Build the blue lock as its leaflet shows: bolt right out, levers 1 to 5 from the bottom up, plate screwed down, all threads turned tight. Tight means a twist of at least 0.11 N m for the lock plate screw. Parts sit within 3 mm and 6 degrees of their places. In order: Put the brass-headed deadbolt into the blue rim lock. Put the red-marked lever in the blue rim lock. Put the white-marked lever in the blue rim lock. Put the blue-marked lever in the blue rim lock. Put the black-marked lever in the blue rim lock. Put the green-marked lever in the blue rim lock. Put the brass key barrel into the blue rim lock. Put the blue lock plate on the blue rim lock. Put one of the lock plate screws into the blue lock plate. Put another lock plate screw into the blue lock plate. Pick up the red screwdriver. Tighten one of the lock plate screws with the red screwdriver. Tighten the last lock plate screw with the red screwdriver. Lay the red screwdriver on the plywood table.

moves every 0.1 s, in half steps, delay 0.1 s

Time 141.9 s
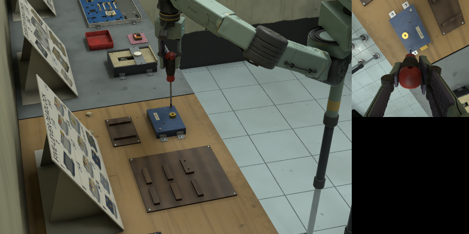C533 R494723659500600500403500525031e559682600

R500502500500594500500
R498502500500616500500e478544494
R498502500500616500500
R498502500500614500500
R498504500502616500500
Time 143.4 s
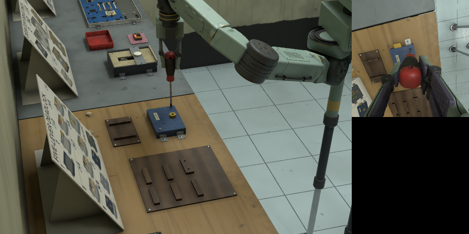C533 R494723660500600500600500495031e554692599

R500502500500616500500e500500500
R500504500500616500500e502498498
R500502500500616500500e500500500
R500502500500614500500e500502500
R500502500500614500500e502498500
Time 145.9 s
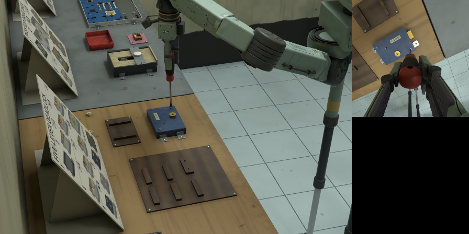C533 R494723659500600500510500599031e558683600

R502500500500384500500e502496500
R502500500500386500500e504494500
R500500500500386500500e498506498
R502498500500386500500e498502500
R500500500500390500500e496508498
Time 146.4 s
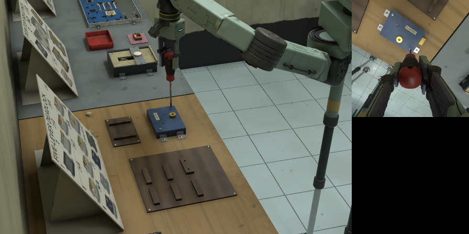C533 R494723659500600500419500558031e558683600

R500504500500416500500e496506498
R500506500500446500500
R500506500500474500500
R500502500500490500500
hold
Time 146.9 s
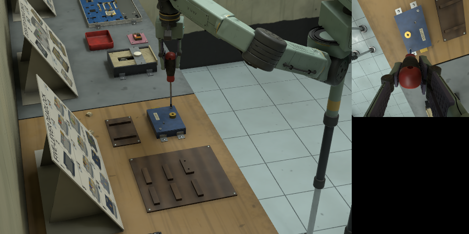C533 R494723659500600500400500507031e558683599

hold
R500502500500548500500
R500502500500594500500
R500504500500616500500
R500504500500616500500e480542496
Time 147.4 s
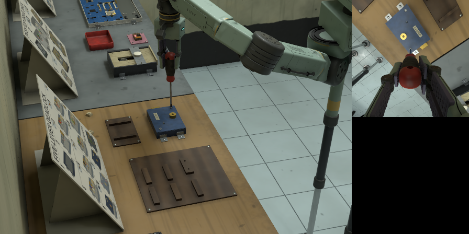C533 R494723659500600500411500546031e557686599

R498504500500618500500
R498504500502616498500e490520500
R498504500502616498500e498506498
R500504500502616500500
R500504500500616500500e500502498
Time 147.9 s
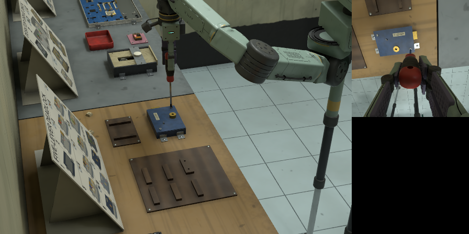C533 R494723659500600500496500600031e554692599

R500504500500616500500
R500504500500616500500e504494500
R498504502500616498500
R498504502500614498500e500498502
R500504500500614500500e502496500
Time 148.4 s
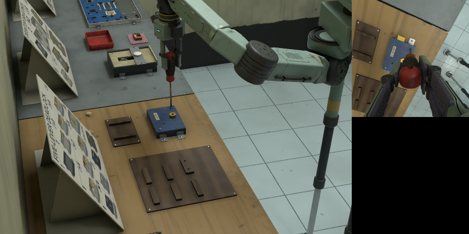C533 R494723660500600500584500554031e553693599

R502504500502618500500e502502496
R500504500502616500500e502500498
R500504500500614498500
R500504500500614500500e500498500
R500504500500614500500
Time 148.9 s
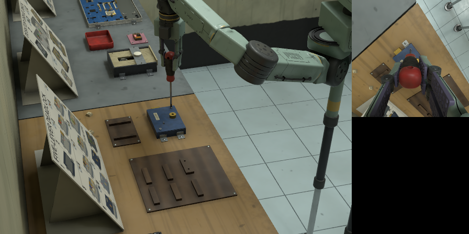C533 R494723660500600500583500444031e553693599

R500502500500616500500e504496498
R500502500500616500500e502496500
R500500500500608500500
R500498500500564500500
R500496500500512500500
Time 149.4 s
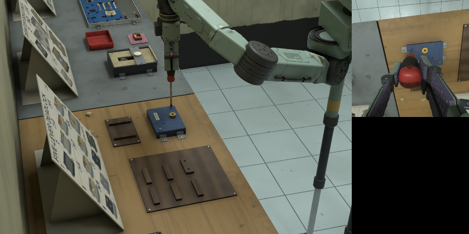C533 R494723660500600500509500400031e553693599

R500496500500452500500
R500496500500408500500
R500498500500390500500
R500500500500386502500
R500500500500384502500e514474502
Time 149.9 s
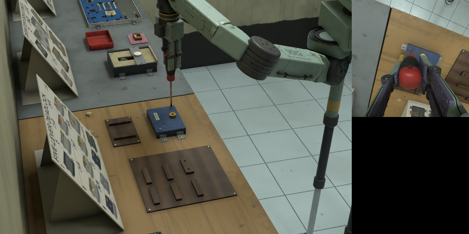C533 R494723660500600500566500425031e555690599

R498498500500386500500
R498500498500384500500
R500498498500386500500e504490502
R500498498500384500500e500500500
R498500500500384500500e496506500
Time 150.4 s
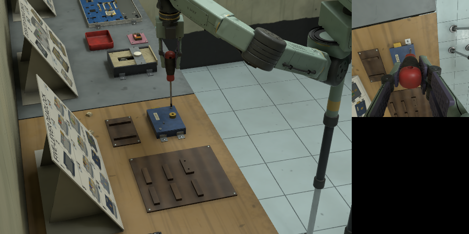C533 R494723660500600500598500520031e558683600

R500500500498386500500e502498500
R500500500498386500500e500500500
R500500498500384500500e502496500
R500500500500386500500e500502498
R502498500500386500500e502498500
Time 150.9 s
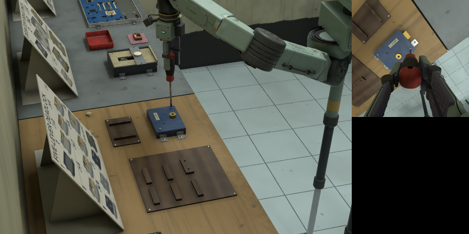C533 R494723659500600500532500595031e558684600

R502498500500386500500e500502500
R500500500498386500500e502498500
R500500500498384500500e498500500
R502500500500386500500e502496500
R502500500500384500500e504496500
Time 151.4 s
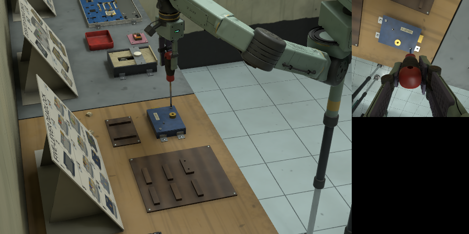C533 R494723659500600500435500576031e558683600

R500500500500386500500e500502500
R500500500500390500500
R500502500500414500500e508486502
R502504500500444500500e500500498
R500506500500472500500
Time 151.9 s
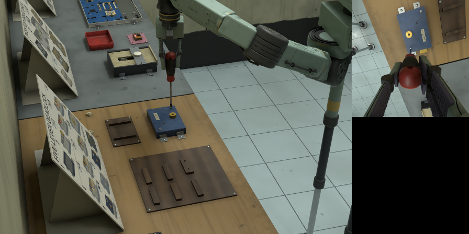C533 R494723659500600500400500495031e559681600

hold
hold
R500502500500548500500
R500504500500594500500
R500504500500614500500e478542494
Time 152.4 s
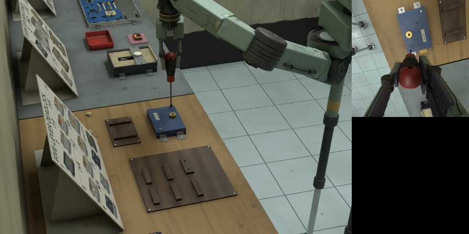C533 R494723659500600500400500509031e558683600

R498504500500616500500
R498504500502618500500
R498504498502616500500
R500504500502616500500e496510498
R498504500500616500500
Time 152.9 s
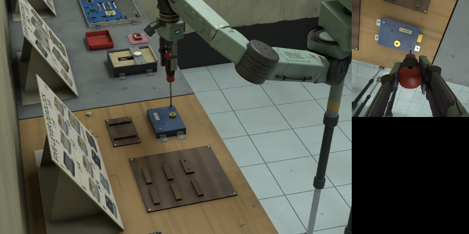C533 R494723659500600500458500591031e554692599

R500504500500616500500e502496500
R498504500500618500500
R500504500500614500500e500498500
R498504502500616500500e500496502
R500504500500616500500e500502500
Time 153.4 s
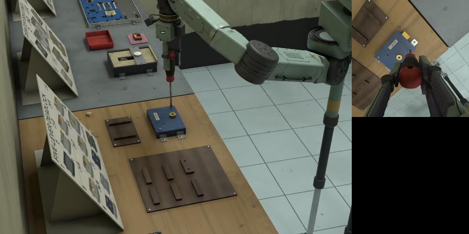C533 R494723659500600500558500582031e554692599

R500504500500614500500e500500500
R500504500500616500500
R500504502500618500500e498502500
R500504502500616500500e498500502
R500504500500616500500e498502500
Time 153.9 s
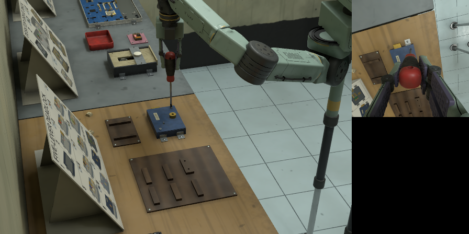C533 R494723660500600500600500491031e553693599

R500504500500616500500e502498500
R500502500500616500500
R500502500500618500500e502496500
R500500500500608500500
R500498500500566500500
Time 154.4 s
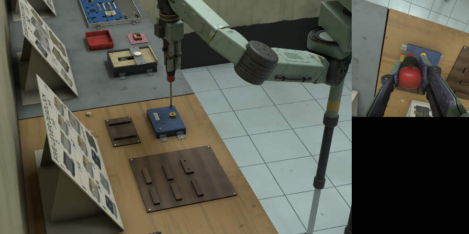C533 R494723660500600500543500410031e553693599

R500496500500512500500e502494502
R500496500500452500500
R500496500500410500500
R498498500500390500500
R498500500500384500500e510478502
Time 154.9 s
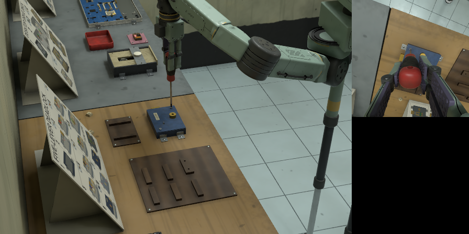C533 R494723660500600500565500424031e555690599

R500498500500386502500
R500500498500388500500
R500500498500386500500e510482504
R500500500500386500500e504494502
R498498500500386500500e500500500
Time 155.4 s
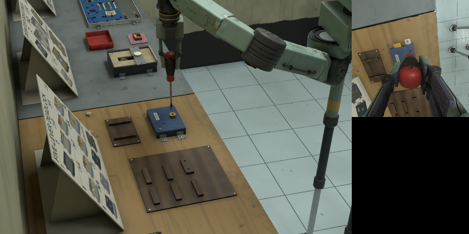C533 R494723660500600500598500518031e558684600

R500498500500386500500e500498500
R500500500500384500500e500502498
R500500498498388500500e502498500
R500500498498386500500e500500500
R500498500500386500500e502498500
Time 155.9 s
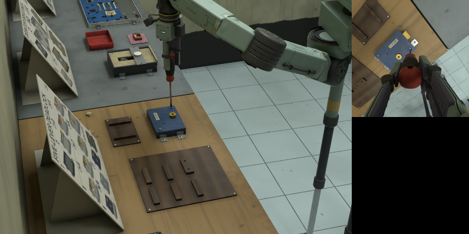C533 R494723659500600500534500594031e558683600

R502500500500386500500e496508498
R502500498500386500500e500500500
R500500500500388500500e498502500
R500498500500386500500e500496502
R500500500500384500500e504494500
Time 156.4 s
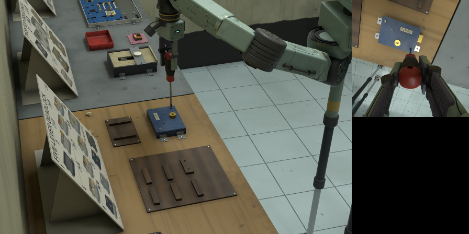C533 R494723659500600500437500577031e558684600

R502500500498384500500e500502500
R502500500500386500500e500498500
R500500502500390500500
R500502500500416500500
R502506500500446500500e504498500
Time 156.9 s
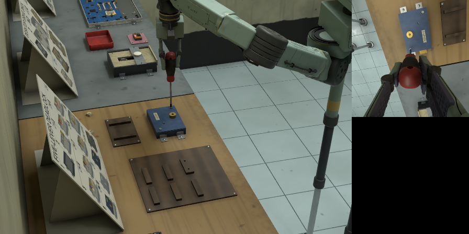C533 R494723659500600500401500486031e559682600

R500506500500474500500
R500504500500490500500
hold
hold
R500504500500546500500
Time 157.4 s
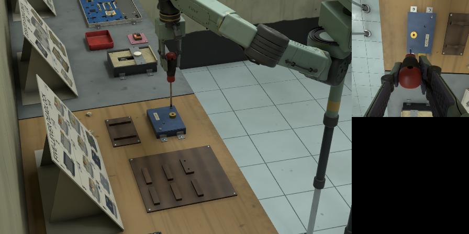C533 R494723659500600500405500469031e560681600

R500504500500590500500
R498506498500608500500e478542490
R498506498502612500500
R498506500502614500500
R498506500500612500500
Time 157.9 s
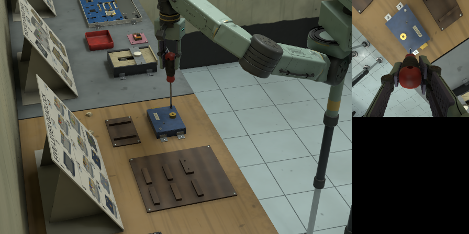C533 R494723659500600500411500547031e556688599

R498506500500612500500
R498506500502612500500e494512500
R498506500500610500500
R500506500500614500500e500502500
R498506500500612500500e500500500
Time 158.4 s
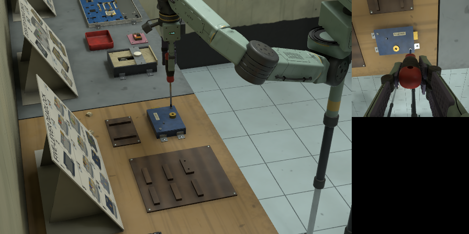C533 R494723659500600500491500600031e554693599

R498506500500612500500e498504500
R498506502500612500500e500498500
R500506502500612500500
R500506500500612500500e500502498
R500506500500614500500e500500500
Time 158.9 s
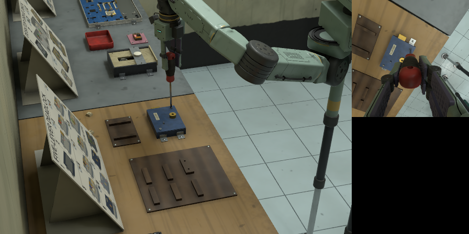C533 R494723660500600500585500552031e553693599

R500506500500610500500e498504500
R500506502500612500500e500500500
R498506500500610500500
R500506500500610500500e502496500
R500506500500610500500e502500498
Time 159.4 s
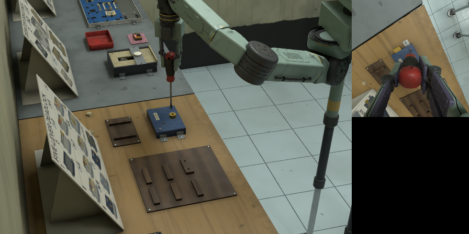C533 R494723660500600500594500466031e553693599

R500506500500610500500e498506498
R500506500500612500500e500500500
R500506500500612500500
R500506500500602500500e504496498
R500506500500592500500e504492498
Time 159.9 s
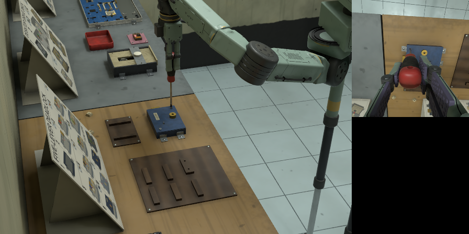C533 R494724660500600500524500403031e553693599

R500506500500582500500
R500506500500574500500
R498506500500564500500
R500506500500556500500
R500506500500544500500
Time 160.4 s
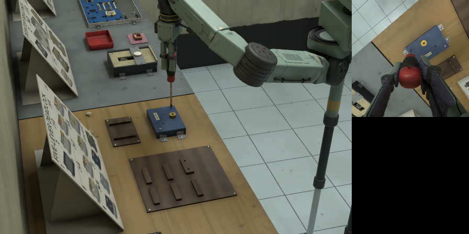C533 R494724660500600500461500408031e553694599

R500506500500536500500
R498506500500522500500
hold
hold
R500506500
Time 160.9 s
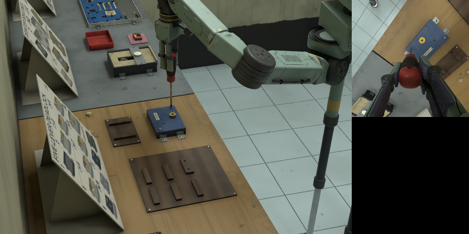C533 R494724660500600500444500417031e552696599

hold
R500502500500496500500
R498498500500486500500
R500492500
R500484500500488500500
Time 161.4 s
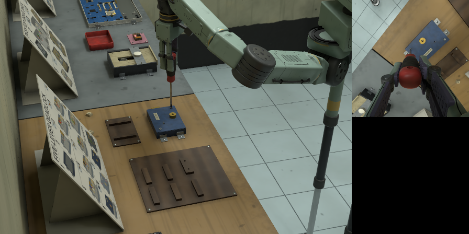C533 R494723660500600500450500414031e552696599

R500486500500456500500
R500496500500416500500
R500500500500398500500
R500498500500394500500e518466502
R498498500500394500500
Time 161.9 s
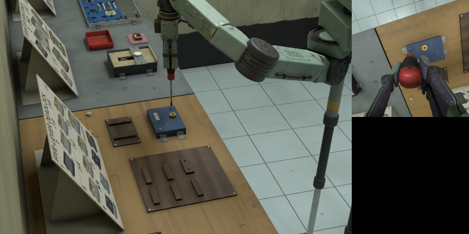C533 R494721660500600500508500400031e554691599

R498500500500392502500
R500500500500394502500
R500500500500394500500e508486502
R498498500500394500500
R498500500500394500500e500498502
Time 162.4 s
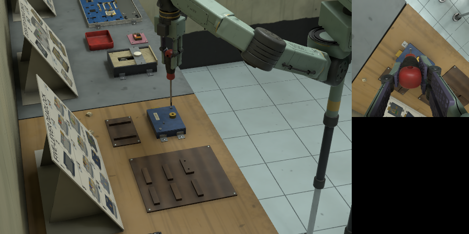C533 R494721660500600500587500451031e558683600

R500498500500392500500e500500500
R500500500500394500500e496506498
R500500498500392500500e500500500
R500500500500394500500e498504500
R500500498498392500500e500500500
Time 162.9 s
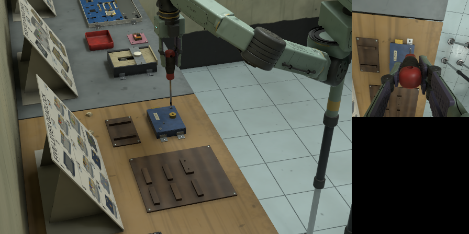C533 R494722660500600500589500545031e558683600

R500500500500394500500e498502500
R500500500500392500500e500500500
R500500498500392500500e504494500
R500498498498392500500e502498500
R502498500500392500500e502498500
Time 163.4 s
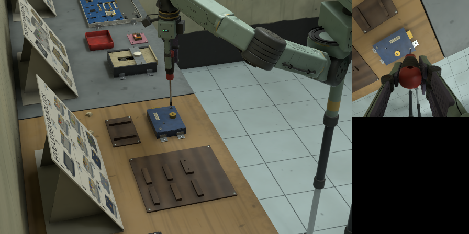C533 R494721659500600500511500599031e558683600

R502500500500396500500e500502498
R502500500500394500500e500498500
R500500500500392500500e498502500
R500498498500398500507
R504494496504426498500e512494494
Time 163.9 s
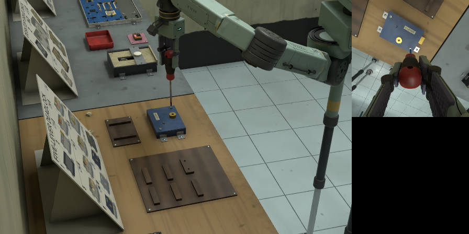C533 R494721659500600500424500565031e558683600

R510490492510454500500e510512480
R516492488514464500500e512530466
R522498490514464500500e520524464
R528502494514464498500
R530504496516466498500
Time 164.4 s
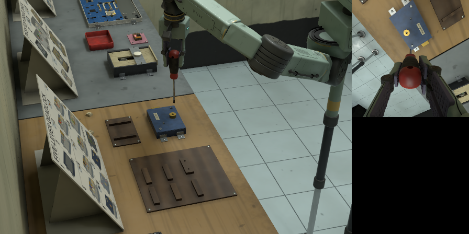C533 R498720657498600510404496526031e562686594

R532508496516464498500
R532512494516464498500
R530516494516464498500
R530522494516464498500
R528528494516464498500
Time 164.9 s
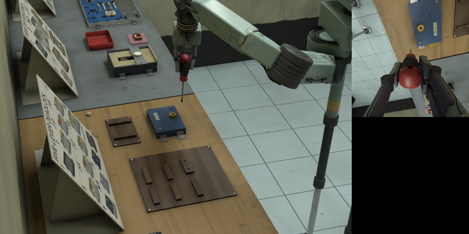C533 R506723656494597523400496493032e573688585

R526534492516464498500
R520536490514470498500
R512532490510478498500
R506520494506488498500
hold
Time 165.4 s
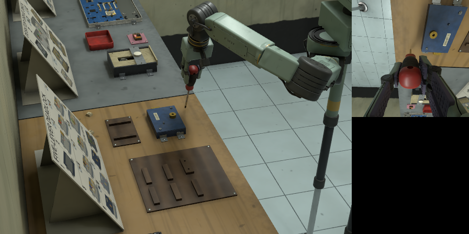C533 R511732654488594532406500466032e585693577

hold
hold
R510512476504498500500
R518526452506498500500e542542470
R523538438508500498500
R522546440504500496505
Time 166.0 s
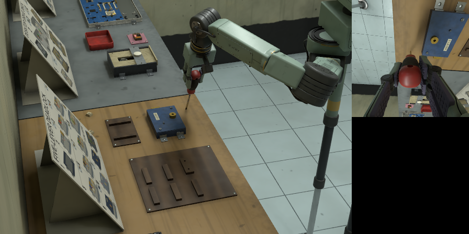C533 R513735649488593535406501465032e590698573

R520554446500500494500
R518558450496500494500
R516562456492500492500
R516566462490502492500
R512562472488502492500
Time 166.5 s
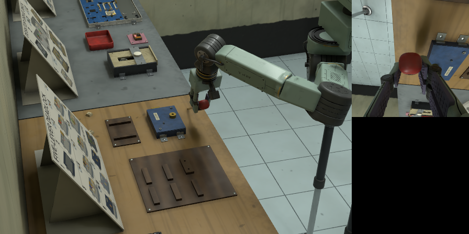C533 R518749635492593535406505465032e600707568

R508558480486502492500e492508500
R504546488488500492500
R502534492490500494500
R502530492490500496500
R502528494492500496514
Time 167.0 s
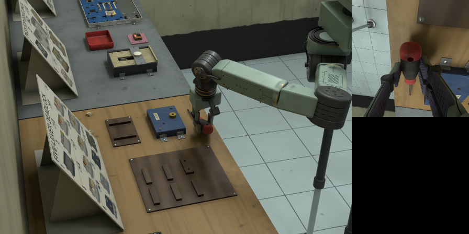C533 R520762630499596526407508465032e598709568

R502516498
R500506500498500498500
R500500500
hold
hold
